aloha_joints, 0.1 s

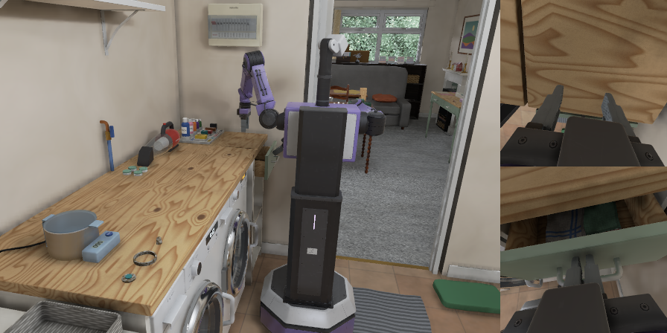R joints 95 -5 58 80 -47 -13 -28, 442 243 842, 4 76 -65, 100 -5 0, 9. L joints 170 17 -23 115 1 -58 86, 408 428 994, 1 1 -100, 100 -5 1, 62. Torso joints 715. Base. Camera -1712 59 1509, 93 15 -33, 16 -99 1
[2.965, 0.294, -0.403, 2.002, 0.012, -1.007, 1.499, 0.66, 1.664, -0.084, 1.016, 1.403, -0.825, -0.227, -0.490, 0.10, 0.715, 0.000, 0.000, 0.000]

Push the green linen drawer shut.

[2.964, 0.296, -0.404, 2.000, 0.012, -1.008, 1.497, 0.66, 1.640, -0.140, 1.029, 1.328, -0.812, -0.248, -0.485, 0.10, 0.715, 0.000, 0.000, 0.000]
